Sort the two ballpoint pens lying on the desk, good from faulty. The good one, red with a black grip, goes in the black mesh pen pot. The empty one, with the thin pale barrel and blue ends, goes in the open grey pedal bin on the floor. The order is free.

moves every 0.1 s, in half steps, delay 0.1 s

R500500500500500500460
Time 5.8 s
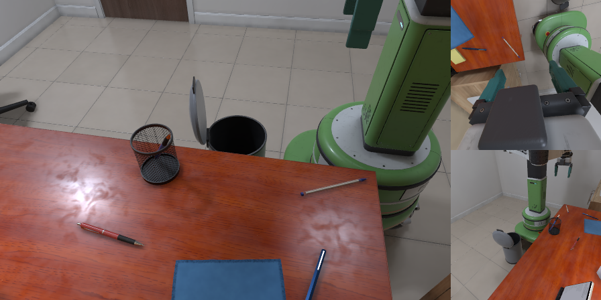C547 R547557369500600500520500598094e469509393

R500502497500498500460
R501504493500496500460
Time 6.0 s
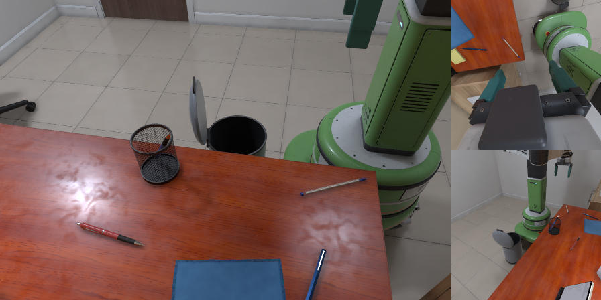C547 R547557369500600500520500598094e469509393

R501508483500490500500
R498512473500484500460
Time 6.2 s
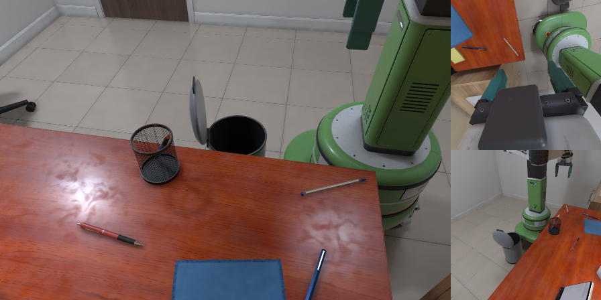C547 R547558368500600500518500598084e469509393

R497516462500476500460
R497522452500472500463
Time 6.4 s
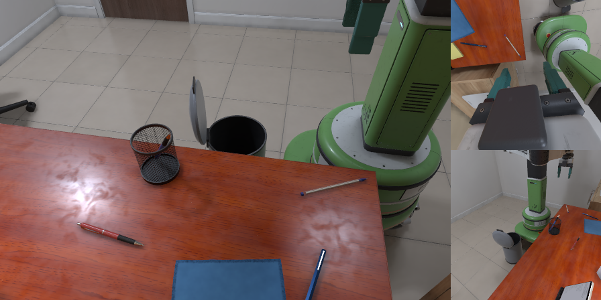C547 R547560364500600500510500599066e470509393

R498524448500468500500
R496524446500468500500
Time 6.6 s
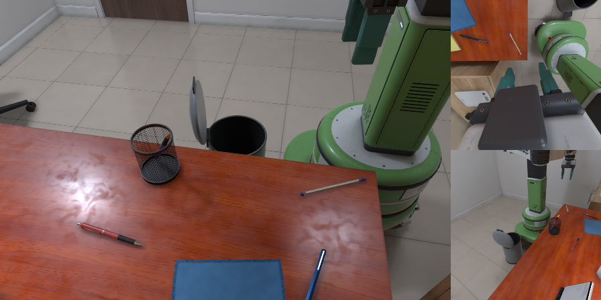C547 R547562359500600500499500600048e471509392

R497522452498470499500
R497518459498476499500
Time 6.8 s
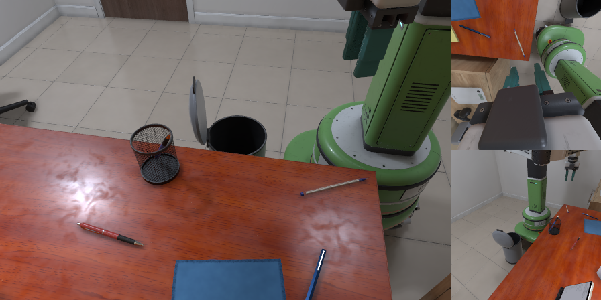C547 R546565353500600501487499599034e473510391

R498514470499482502500
R499508482499488502500
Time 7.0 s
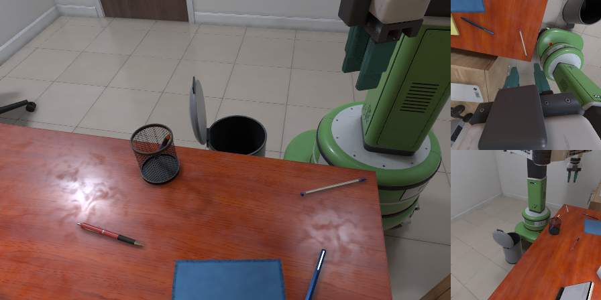C547 R546567349500600500479500598034e474510390

R500504490
hold
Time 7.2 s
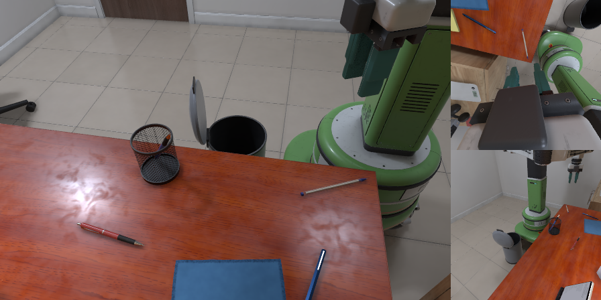C547 R546567347500600500475500597034e475510389

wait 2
R500502500
R500510500e499516502
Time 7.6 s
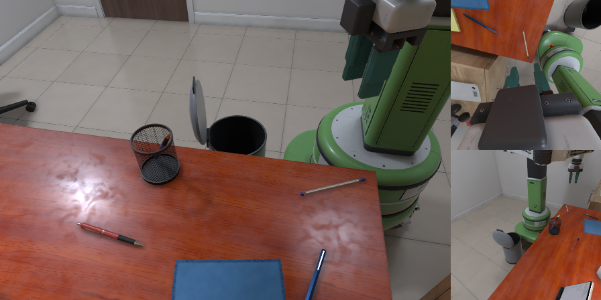C547 R546568347500600500475500597034e475510389

R500520500e499528502
R499530502e499534502
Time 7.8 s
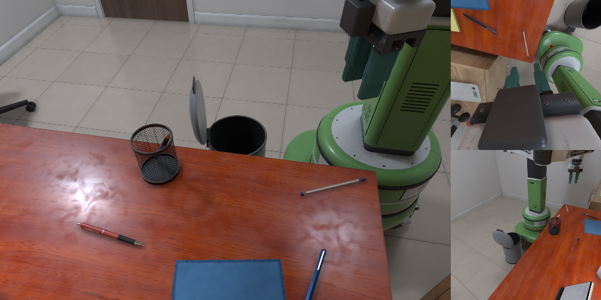C547 R546569347500600500475500597034e475511389

R500538500e499536502
R500548500e499542502
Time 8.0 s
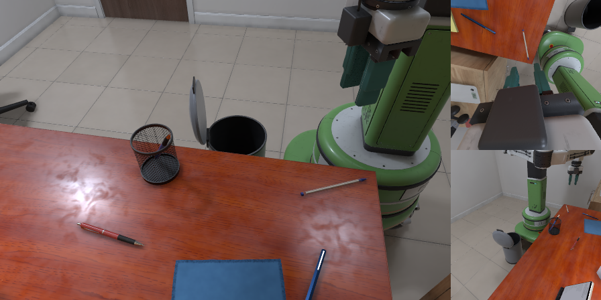C547 R546572347500600500475500597034e475515389

R500548500e500544500
R500544500e500544500
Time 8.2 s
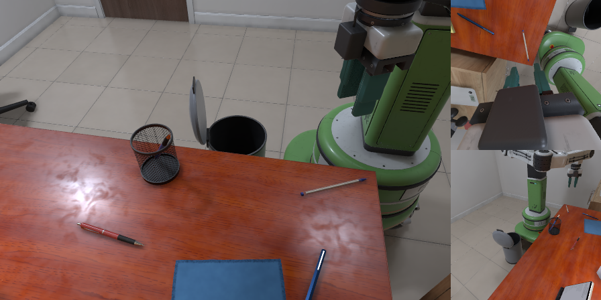C547 R546577347500600500475500597034e475519389

R500540500e500542500
R500540500e500542500
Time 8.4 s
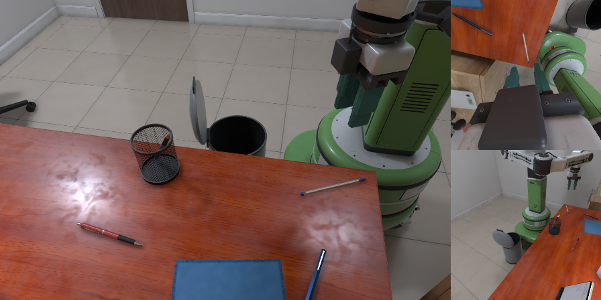C547 R546582347500600500475500597034e475524389

R500542500e500542500
R502540501e500540500
